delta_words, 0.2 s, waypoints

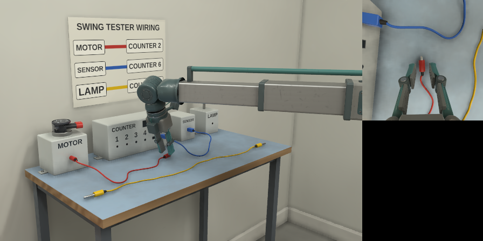R -49 392 1233, 19 94 28, 83 0 -56, 26. Base. Camera 426, 0 23 97, 100 0 0

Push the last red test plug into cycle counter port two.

R down 12 away 2 ccw 1 B500500500
